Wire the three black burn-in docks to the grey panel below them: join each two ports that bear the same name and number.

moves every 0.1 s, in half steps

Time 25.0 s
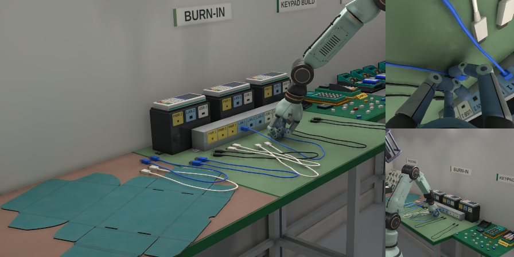C516 R568631676473594521426466558013t500527598i508502629m492502629e644516637

R499472502
R493446506501504498500
R484426510499508497500
R467418522500512496500
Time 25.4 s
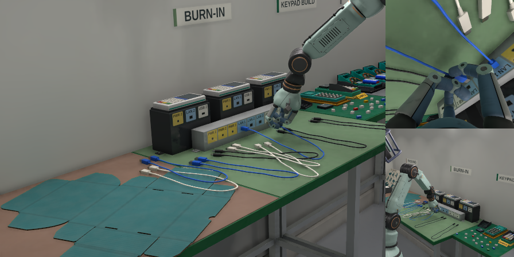C516 R566621677475594521427467560013t500527598i508502629m492502629e648513636

R450426536501514494500
R439440544499516493500
R436454547498514495500
R444474544499510497500
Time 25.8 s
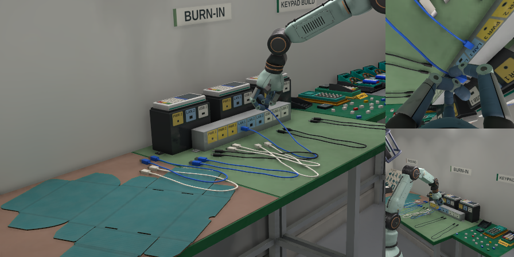C516 R555607685481596523433471568013t500527598i508502629m492502629e641518638

R455490539501506498500
R469502527501504498500
R481506517
R491506509
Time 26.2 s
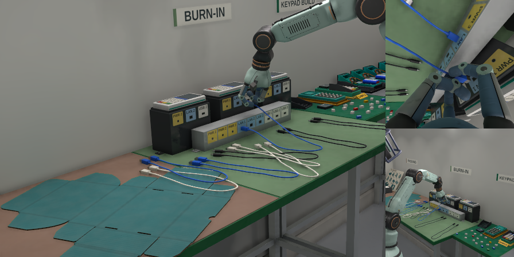C516 R547606692484596523435472570013t500527598i508502629m492502629e633525642

hold
hold
hold
hold
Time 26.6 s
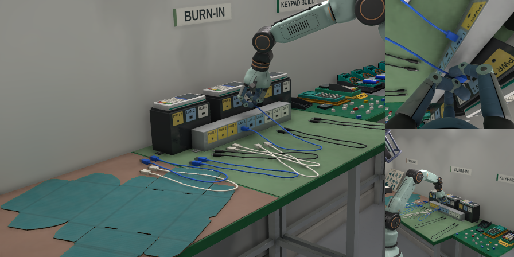C516 R547607692483596523435472570013t500527598i508502629m492502629e633525642

hold
hold
R496500505498498490500
R490500511497498479500
R488502512497498474500
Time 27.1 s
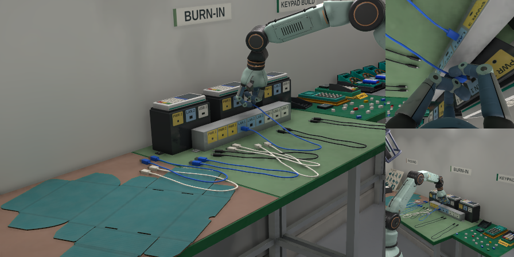C516 R546607694493597521432480570013t500527598i508502629m492502629e629529643

R488502512499498475500
R490502511499498484500
R489502510
R490500511
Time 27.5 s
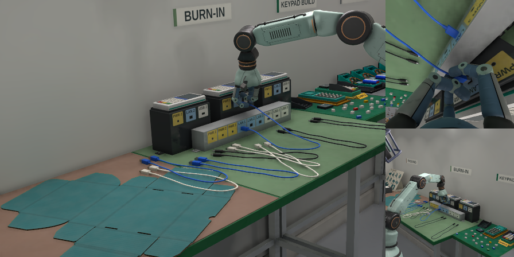C516 R544607696502598520429487569013t500527598i508502629m492502629e621539646

R491500509
R495502506
R496500505
hold
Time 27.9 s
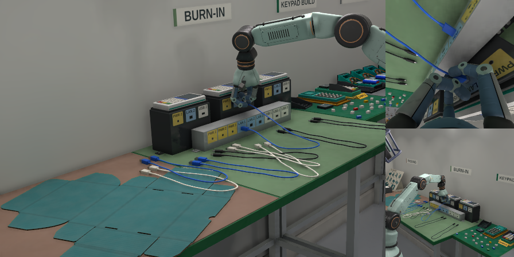C516 R543607697502598520429487569013t500527598i508501629m492501629e620541647

hold
hold
R495500506
R490500511
R488502512501500507500
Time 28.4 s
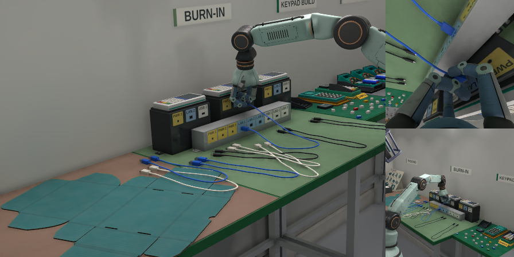C516 R542607698502598520429487569013t500527598i508500628m492500628e619543647

R488502512499500515500
R489498515499498521500
R486500516499498521500i492503497
R485502517500498520500t500500499m509505497
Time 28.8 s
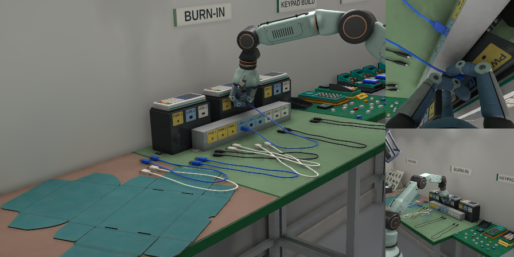C516 R540607699489597520431478569014t500527598i508496627m492496626e623538648

R484502519500498520500i492506498m509507498
R488502516500498513500i492505497m507505498
R490498511t500500501m506504499
Ri495504499
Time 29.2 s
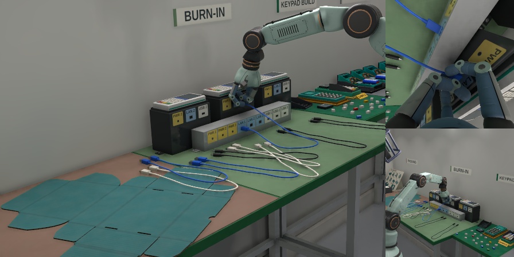C516 R539607701480596520432472568016t500527598i508494626m492494626e626535648

hold
hold
R496500503
R501500498
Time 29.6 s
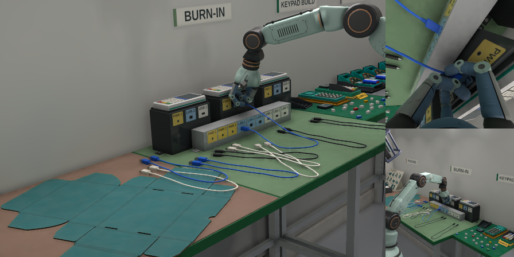C516 R539607701480596520432472568016t500527599i509494626m492493626e626534648

R504500495
R505500494t500500499
R506500492m506502498
R509500491i494500497m506501497
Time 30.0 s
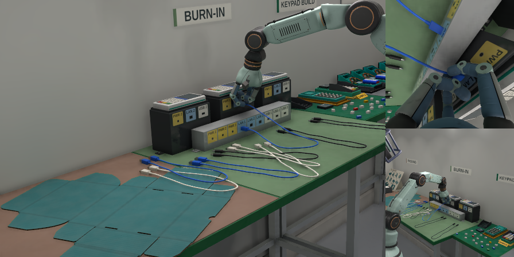C516 R540607699480596520432471568013t500527598i509499628m492499628e628532647

R506500492t500500501m506499496
Ri494498495m506497495
Rt500501502i494499496
hold
R504498497t500490515i502505504m497505504
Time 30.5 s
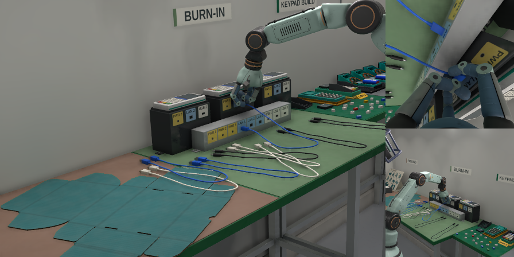C516 R541607699480596520432472568014t500528600i509501629m492499628e628531646

R505486494t500463530i507508505m492509505
R508474488t500459529i508509504m491510505
R516462472500504500500i505506502m494508503
R526458450499508502500t500486506i501501500m499502500
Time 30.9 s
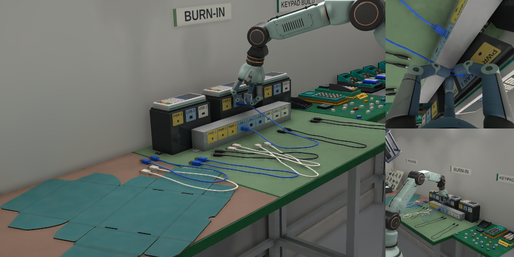C516 R543602696480596520433472569016t500489631i515509634m484509634e631528644

R536470429500514504500i499499499m502499499
R539488412500520504500
R541504404501522503500
R541514404501522503500
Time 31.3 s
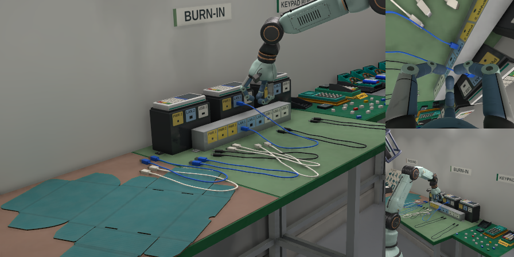C516 R551599678480595523444469577017t500484633i515508633m486508633e641517635

R539526408500520504500
R536540415500520504500
R528558431500520504500
R520570449501520503500
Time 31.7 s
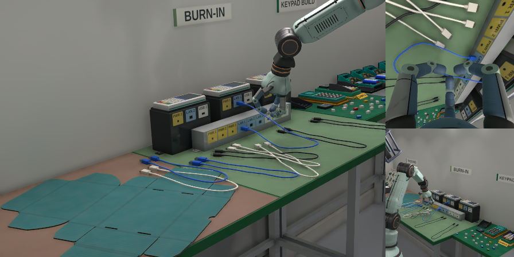C516 R558607661480594528457466584017t500484633i515508633m486508633e647512629

R510568474499514502500
R505560489499508502500
R501540498
R500526500500502500500
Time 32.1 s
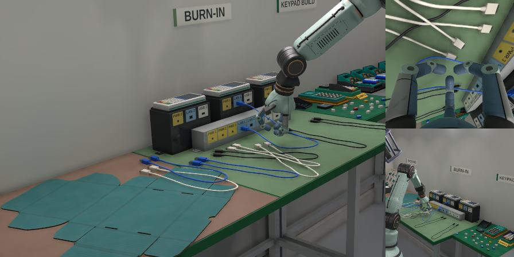C516 R560620657481594529464466587017t500484633i514508633m486508633e643514629

R500512500
hold
hold
hold
Rt500505505
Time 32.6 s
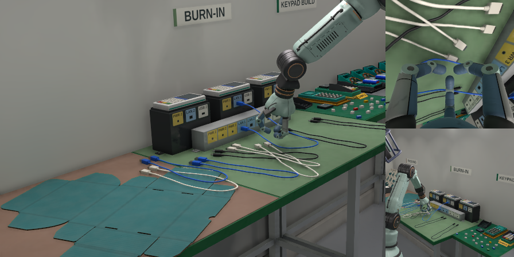C516 R560621657481594529464466587017t500484633i514508633m486508633e642514629

Rt500508501
Rt500514493
Rt500514493
Rt500513492
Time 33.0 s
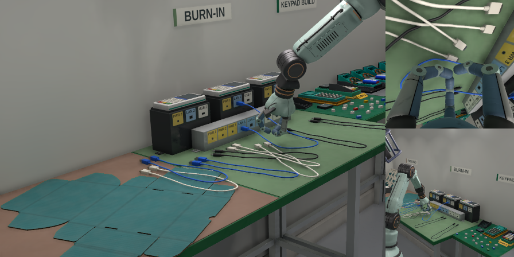C516 R560621657481594529464466587006t500500629i514508633m486508633e642514629

Rt500512491
Rt500512490
Rt500511490
Rt500510489
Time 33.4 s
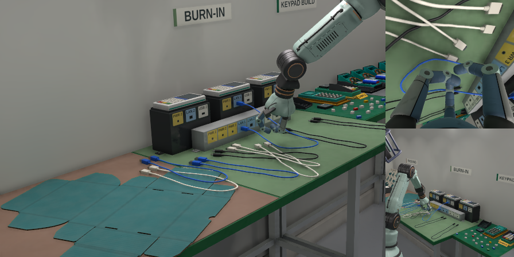C516 R560621657481594529464466587016t500514617i514508633m486508633e642514629

Rt500510489
Rt500509488
Rt500508489
R498500499t500506492
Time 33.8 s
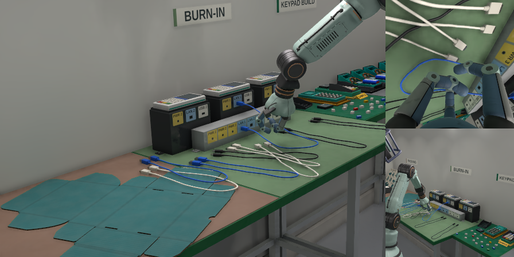C516 R560621657481594529464466587023t500526603i514508633m486508633e642514629

R492506494499502497500t500503495
R484510488499504493500t500501498
R475514484500504491500
R471516482499504493500t500500501
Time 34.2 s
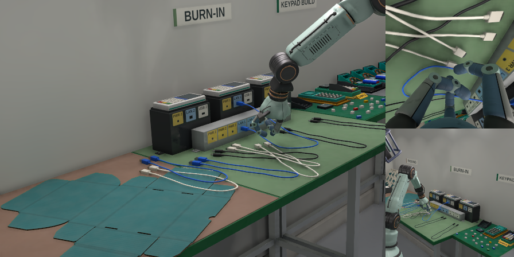C516 R556623654487595529465468588024t500528600i514508633m486508633e638517629

R472516480497506492500t500500502
R474516481498506490500t500500501
R475516482500506491500t500500498
R479516483499504493500
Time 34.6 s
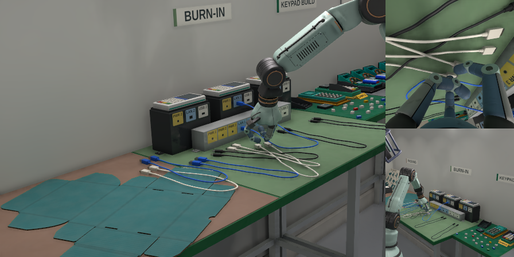C516 R550627650494596528467471590024t500528600i514508633m486508633e629523628

R487518490
R493518497499502497500
R497516501
R499514502t500500501
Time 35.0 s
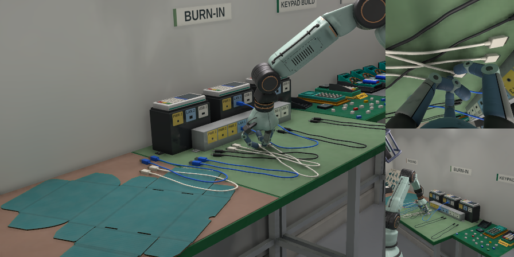C516 R549631649496596528467472590024t500528599i514508633m486508633e625526627

R500510504
Rt500500502
R499502502
hold
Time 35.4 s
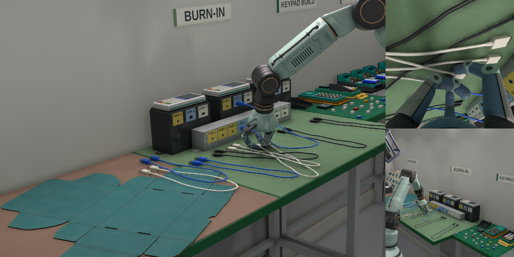C516 R549632650496596528467472590024t500528601i514508633m486508633e625527628

Rt500500498
hold
Ri495497501m505497501
Ri495497500m505497500
Ri492495494m508495494
Ri492495493m508495493
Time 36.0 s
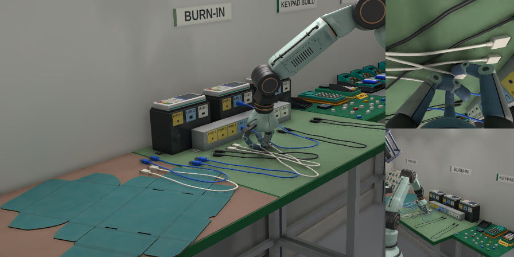C516 R549632650496596528467472590017t500528599i510505632m491505632e625527628

Rt500500501i492496493m508495493
Rt500500502i491497493m509497493
Ri490499493m509499493
Ri491500494
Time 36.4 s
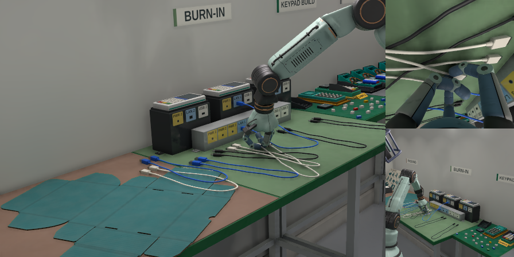C516 R549632650496596528467472590014t500528600i509502629m492502629e625527628

Rt500500498
hold
hold
R500484500
R502466501
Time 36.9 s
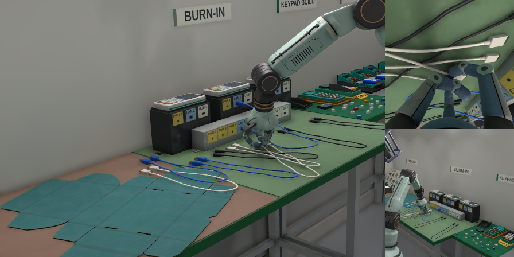C516 R549629650496596528467472590014t500528598i508502629m492502629e625526628

R506440505500496500500
R515422516500492500500
R535424534503490499500
R555438553503488499500
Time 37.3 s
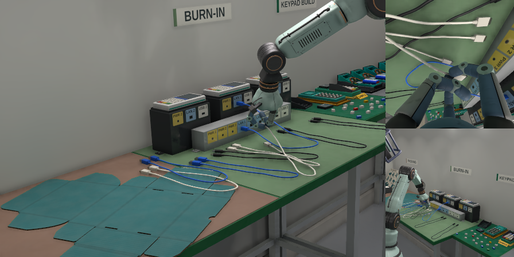C516 R554614655494596529462471588014t500528599i508502629m492502629e634520628

R568462566503486499500
R576482574503484499500
R578494574503484499500
R580498578503486499500
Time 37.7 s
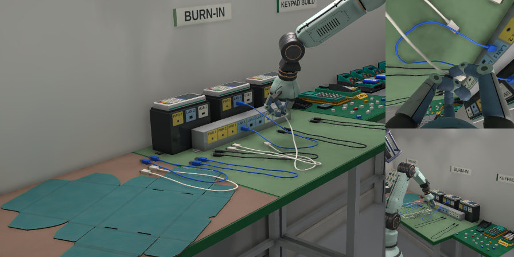C516 R571611671491595529452470582014t500528598i508502629m492502629e648512631

R580500578503486499500
R578500574503484499500
R574502577503484499500
R570506582503486499500
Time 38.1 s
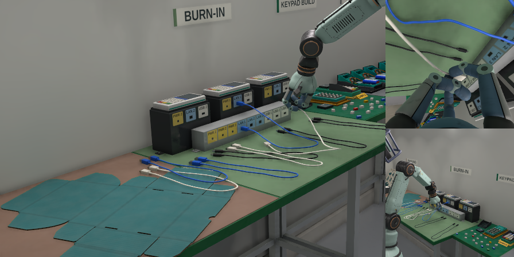C516 R587611688487595529442469576014t500528598i509502629m492502629e659508632

R562514589503486499500
R548524591503486499500
R527534592503486499500
R509540588503486499500
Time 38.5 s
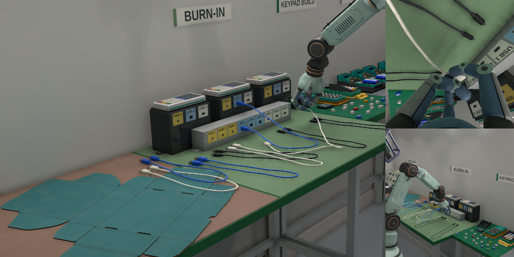C516 R596617707484594529435468569014t500528599i509502629m492502629e658510638

R493542570503488499500
R486538553503492499500
R483528532
R487518518
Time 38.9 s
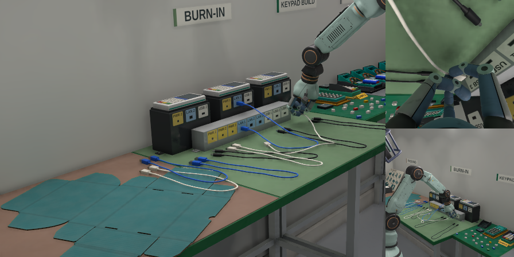C516 R593624717483594529431468565014t500528598i509502629m492502629e652516647

R492508507502500501500
hold
hold
hold
hold
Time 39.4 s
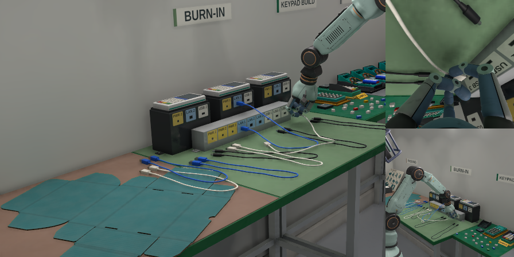C516 R592625718483594530431467565014t500528599i509502629m492502629e651517648

hold
hold
R491502509500500496500
R483504516498498490500
R482504516
